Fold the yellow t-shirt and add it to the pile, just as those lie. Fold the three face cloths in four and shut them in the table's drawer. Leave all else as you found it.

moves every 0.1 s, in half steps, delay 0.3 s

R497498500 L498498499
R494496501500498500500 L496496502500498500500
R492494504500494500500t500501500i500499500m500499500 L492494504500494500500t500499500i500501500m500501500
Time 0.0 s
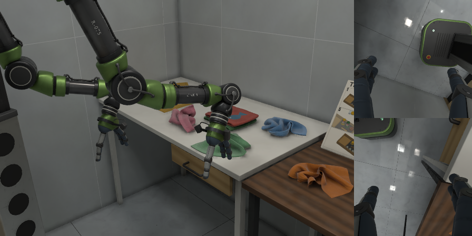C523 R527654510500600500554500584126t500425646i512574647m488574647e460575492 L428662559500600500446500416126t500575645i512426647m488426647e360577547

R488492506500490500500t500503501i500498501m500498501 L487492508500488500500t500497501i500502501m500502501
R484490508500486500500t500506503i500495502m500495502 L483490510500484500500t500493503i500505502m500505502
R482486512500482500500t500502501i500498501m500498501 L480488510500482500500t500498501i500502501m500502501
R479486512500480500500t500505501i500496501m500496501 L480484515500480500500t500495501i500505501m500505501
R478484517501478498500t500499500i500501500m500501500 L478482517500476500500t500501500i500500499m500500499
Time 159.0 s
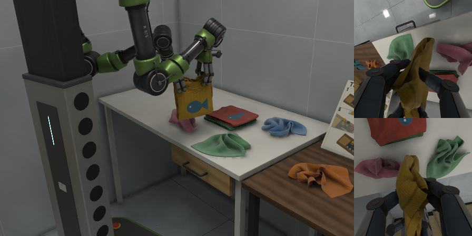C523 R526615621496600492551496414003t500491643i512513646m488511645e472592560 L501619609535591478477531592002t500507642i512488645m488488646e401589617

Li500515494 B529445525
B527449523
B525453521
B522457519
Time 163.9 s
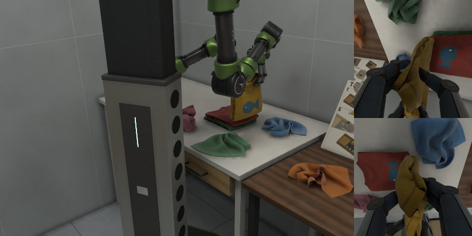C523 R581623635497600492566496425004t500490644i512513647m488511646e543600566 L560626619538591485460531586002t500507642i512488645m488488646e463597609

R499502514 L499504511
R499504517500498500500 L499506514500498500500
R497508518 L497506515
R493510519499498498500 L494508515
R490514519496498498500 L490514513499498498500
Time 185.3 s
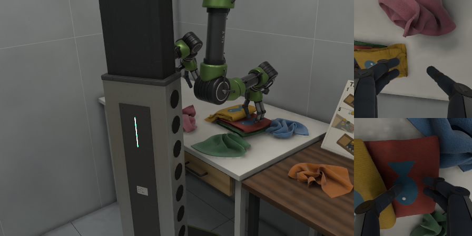C523 R578662623501600498555498417036t500473645i512526646m488526646e527600549 L514633663521598504444508583050t500535646i512467647m488467647e439601608

R499506496t500499500i500500501m500500501
Rt500499500i500501500
Rt500499501i500501500m500501500
R497504500t500499501
R494504502
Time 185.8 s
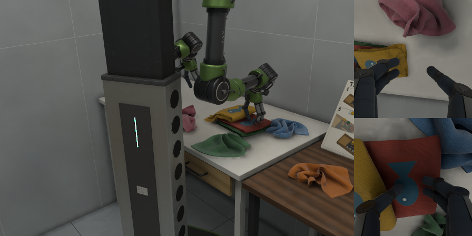C523 R578663623501600499555499417035t500473645i512525647m488525647e527600549 L514633663521598504444508583050t500535646i512467647m488467647e439601608

R492504506
R491504508
R489504512500498500500t500496502
R484504516500496500500t500495502m500499500
R484504519t500494502
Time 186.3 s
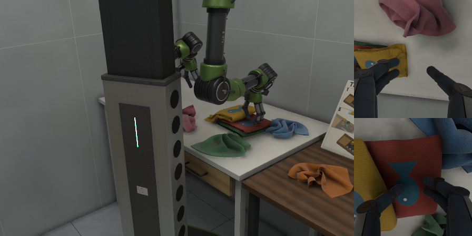C523 R578663624501600499555499417034t500476645i512526647m488527646e527600549 L514633663521598504444508583050t500535646i512467647m488467647e439601608

R483504520497496500500t500493502
R483504520t500492502
R483504520t500491502
R483504520500498500500t500491502
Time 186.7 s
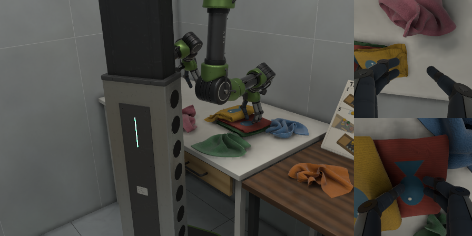C523 R577663626501600499556499417032t500477645i512526647m488526646e528600549 L514633663521598504444508583050t500535646i512467647m488467647e439601608

R483504520500496500500t500491502
R481504518t500491502
R481506518500496500500
R483506520t500492501
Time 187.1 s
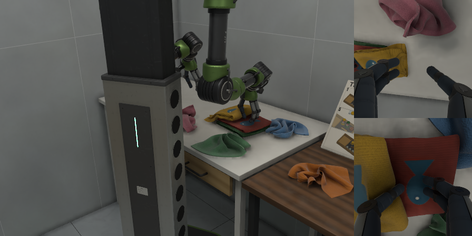C523 R574663630501600499558498418034t500475645i512526647m488526646e530600550 L514633663521598504444508583050t500535646i512467647m488467647e439601608

R483506520t500492501
R483504520497496500500
R483504520
R483504520
